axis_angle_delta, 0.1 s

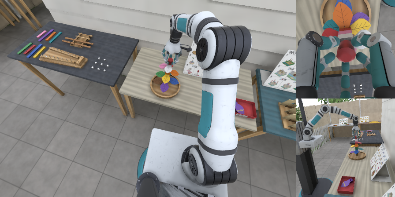R 665 198 1036, 0 0 -100, -40 92 0, 45, tips 0 -31 146, 29 -9 146, 18 25 146, -18 25 146, -29 -10 146. Camera 7 203 1649, 47 11 -88, 23 -97 0

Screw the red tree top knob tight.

position: 0.0 0.0 0.0; rotation: 0.01 0.00 1.00 26.5; gripper: 4.6; thumb: 0.0 0.1 0.0; index: 0.0 0.0 0.0; middle: -0.1 0.1 0.0; ring: 0.0 0.0 0.0; little: 0.0 0.0 0.0
